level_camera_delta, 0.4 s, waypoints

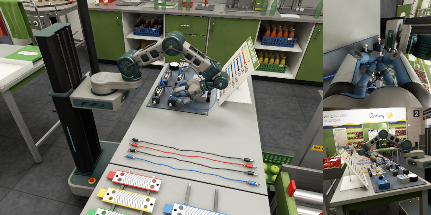R 67 658 1029, -84 47 27, -11 -62 78, 9, tips 0 -18 155, 10 0 151, 0 10 151, -15 0 154. Base. Camera 1584, 0 59 81, 100 1 0

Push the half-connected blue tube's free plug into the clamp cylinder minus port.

R499501500500500500491t500510495i492500496m500493495r514500493 B500500500
